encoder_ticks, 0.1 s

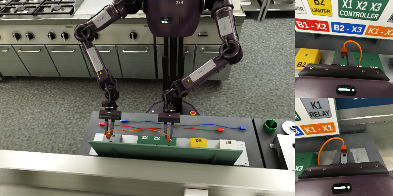R joints 54 58 -103 88 16 -30 -91, 608 -314 116, 83 -1 -55, 0 -100 1, 17. L joints 66 14 -115 77 -9 -60 -59, 609 1 117, 82 1 -57, 0 -100 -1, 17. Torso joints 874. Base. Camera 1214 38 1074, -67 -14 -73, -12 99 -8
2666,2708,875,3048,2226,1702,1012,17,2802,2202,745,2920,1949,1366,1380,17,874,0,0,2048

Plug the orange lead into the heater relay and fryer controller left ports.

2666,2708,875,3048,2225,1703,1012,0,2802,2203,745,2920,1949,1367,1380,0,874,0,0,2048
